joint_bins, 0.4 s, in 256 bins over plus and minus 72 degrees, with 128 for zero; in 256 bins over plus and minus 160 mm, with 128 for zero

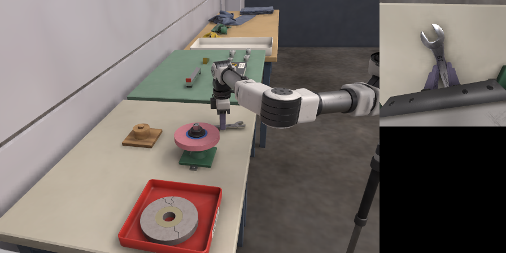R joints -29 95 91 100 -95 -88 -76, 722 -180 877, 0 1 -100, -9 100 1, 20. Torso joints 598. Base. Camera 699 854 1467, 13 -86 -50, -99 -11 -7

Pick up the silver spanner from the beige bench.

124 135 120 125 119 121 132 0 128 128 128 128
